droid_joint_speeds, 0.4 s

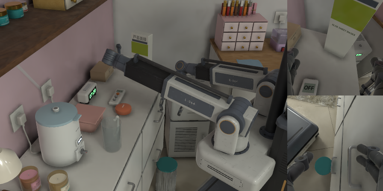R joints -2 81 72 37 -92 -40, 492 -6 215, -19 60 -78, 80 56 24, 79, tips 0 -49 146, 12 47 147, -12 47 147. L joints 11 100 172 57 -84 29, 711 91 454, 35 -78 -51, -83 -51 21, 126, tips 0 75 145, 12 -74 147, -12 -74 147. Torso joints 396. Camera -381 1148 1182, 58 -63 -52, -73 -68 1

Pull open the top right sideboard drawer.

[-0.02, -0.13, -0.002, 0.15, 0.10, 0.20, 0.37, 0.000, 0.000, 0.000, 0.000, 0.000, 0.000, 0.000, 0.000, 0.000, -0.09, -0.23, 0.081, 0.53, -0.02, -0.66, 0.00, 0.000, 0.000, 0.000, 0.000, 0.000, 0.000, 0.000, 0.000, 0.000, 0.000]
